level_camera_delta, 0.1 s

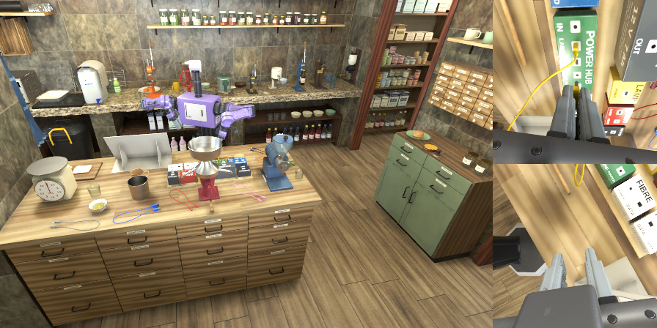R -477 858 1880, 41 91 -5, -13 0 -99, 27. L -181 924 1731, -31 95 -2, 0 -2 -100, 8. Base. Camera 1128, 1 53 85, 100 -1 0

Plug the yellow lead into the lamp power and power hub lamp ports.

R500500500 L480515438499486520492 B500500500
